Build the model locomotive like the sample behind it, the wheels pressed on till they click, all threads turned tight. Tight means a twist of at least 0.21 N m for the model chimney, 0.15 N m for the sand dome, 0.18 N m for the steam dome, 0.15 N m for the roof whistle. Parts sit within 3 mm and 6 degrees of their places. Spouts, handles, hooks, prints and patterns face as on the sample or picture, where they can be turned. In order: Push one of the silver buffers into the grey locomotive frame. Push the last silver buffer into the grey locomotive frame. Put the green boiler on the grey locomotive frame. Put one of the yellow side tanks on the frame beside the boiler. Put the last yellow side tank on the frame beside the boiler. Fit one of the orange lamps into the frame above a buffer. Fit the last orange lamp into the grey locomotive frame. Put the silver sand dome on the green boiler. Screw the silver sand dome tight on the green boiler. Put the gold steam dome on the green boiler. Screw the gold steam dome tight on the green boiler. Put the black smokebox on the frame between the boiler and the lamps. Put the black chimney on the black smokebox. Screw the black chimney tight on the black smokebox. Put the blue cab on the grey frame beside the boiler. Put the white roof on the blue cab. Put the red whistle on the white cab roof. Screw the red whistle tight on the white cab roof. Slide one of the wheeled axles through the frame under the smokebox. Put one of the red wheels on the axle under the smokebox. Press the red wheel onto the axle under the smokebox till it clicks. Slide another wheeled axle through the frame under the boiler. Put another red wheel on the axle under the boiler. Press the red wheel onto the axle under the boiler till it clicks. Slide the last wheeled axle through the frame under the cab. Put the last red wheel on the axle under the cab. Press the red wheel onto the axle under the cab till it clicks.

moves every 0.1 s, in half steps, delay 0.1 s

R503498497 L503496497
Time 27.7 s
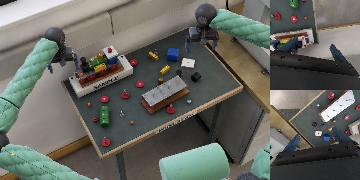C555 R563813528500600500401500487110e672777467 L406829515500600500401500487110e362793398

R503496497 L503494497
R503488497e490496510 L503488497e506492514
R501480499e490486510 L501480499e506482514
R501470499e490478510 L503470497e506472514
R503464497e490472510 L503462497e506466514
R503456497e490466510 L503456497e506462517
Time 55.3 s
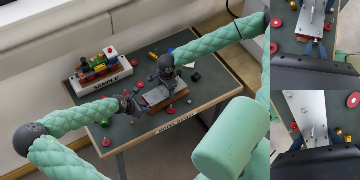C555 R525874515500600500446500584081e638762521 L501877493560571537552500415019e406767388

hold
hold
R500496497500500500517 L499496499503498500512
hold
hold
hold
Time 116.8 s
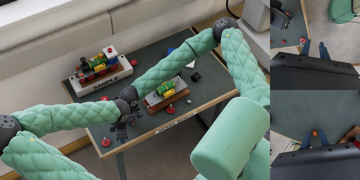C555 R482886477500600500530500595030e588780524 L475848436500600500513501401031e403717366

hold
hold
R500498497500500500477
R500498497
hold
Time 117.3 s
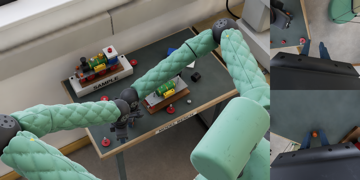C555 R482887477500600500530500595024e588781524 L475848436500600501513501401031e403717366

hold
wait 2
R501486496
R503474497
R510462504500494500500
R519458512500488500500e523476505
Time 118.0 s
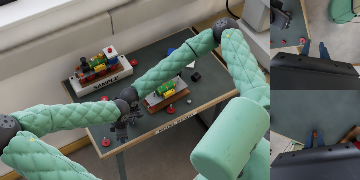C555 R483885477500600500530500595013e589780524 L475848436500600500513501401031e403717366

R536456523500480500500e537472505
R547454531500472500500e551470504
R555454538500466500500e561472503
R558452541500464500500e565468501
R559454540500464500500
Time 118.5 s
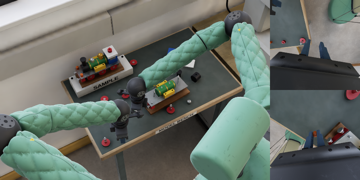C555 R492874484499600500510500599013e602772526 L475848436500600501513501401031e403717366

R555456535501466499500
R549460533501470499500
R537470525500478500500
R525484518500484500500
R513498510
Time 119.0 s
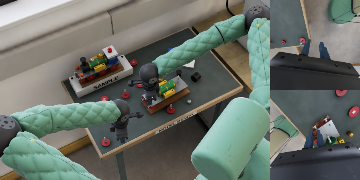C555 R505865494499600500482500598013e620766525 L475848436500600501513501401031e403717365

R504506501501496499500
R501506499
hold
hold
hold
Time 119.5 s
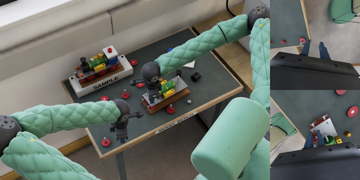C555 R507866496500600500478500598013e622766525 L475848436500600500513501401031e403717365

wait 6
R500498497
R498500496
R500502494
R500502494
R501502496
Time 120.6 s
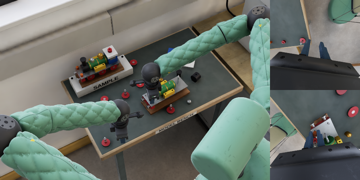C555 R507866495500600500478500598013e621766525 L475848436500600501513501401031e403717365

R500506497
R500508497e484506502
R500510497e484506502
R500510497e484506502
R500514497
